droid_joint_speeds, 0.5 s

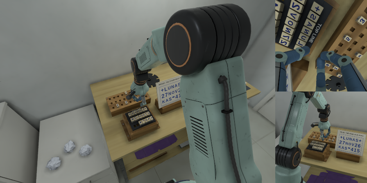R joints 3 23 105 1 40 -4, 481 -26 127, 7 0 -100, 100 0 7, 18, tips 0 -35 146, 7 3 146, -7 3 146. Torso joints 275. Base. Camera 46 177 705, 63 -28 -73, -41 -91 0

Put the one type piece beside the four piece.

[0.13, 0.46, -0.79, 0.05, 0.31, -0.15, 0.89, 0.000, 0.000, 0.000, 0.000, 0.000, 0.000, 0.000, 0.000, 0.000, 0.000, 0.000, 0.000, 0.000]
